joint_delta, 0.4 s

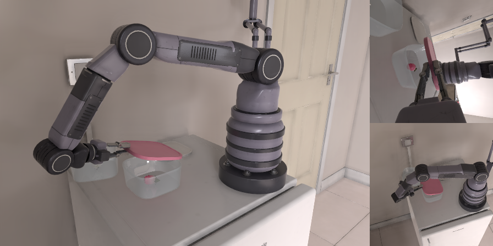R joints -36 75 71 -29 104 -101, 355 138 983, -41 -87 -27, -20 -21 96, 9. Camera 98 778 1268, 13 -94 -30, -99 -14 -1

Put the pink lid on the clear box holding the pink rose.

R500537453499510495492
